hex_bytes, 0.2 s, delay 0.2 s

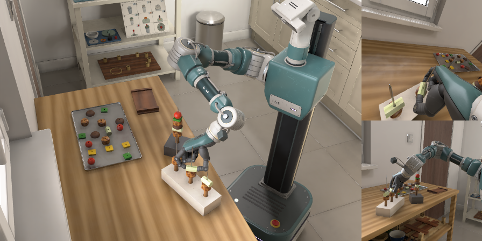R 53 954 911, -9 93 -36, -98 -2 19, 20, tips 17 22 106, 17 71 108, 6 45 65, -10 41 58, -22 41 53. Base. Camera 1820, 1 63 78, 100 -2 0

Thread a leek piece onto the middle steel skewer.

8788096D1800800800B7B7FC7E37FF7F98257FA8007F28338037F782A7F07FD821800800800
